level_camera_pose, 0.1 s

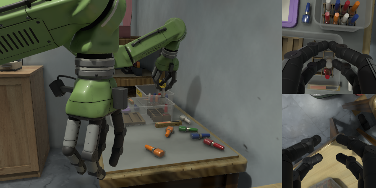R -71 203 338, 0 100 0, 38 0 92, 24, tips 18 -20 147, 18 20 147, -18 20 146, -18 -20 146. L 93 187 939, -13 91 40, 96 1 30, 0, tips 18 5 146, 18 -8 146, -18 -11 147, -18 13 147. Base. Camera 337, 0 23 97, 100 -1 0
R482551334500600500538500592024t500500500i500500500m500500500r500500500 L523547485487591540596501530000t500500500i500500500m500500500r500500500 B500500500

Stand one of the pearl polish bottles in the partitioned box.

R482551334499600500538500592024 L523553486487590542596500529000t500498499i500504498m500507497r500493497
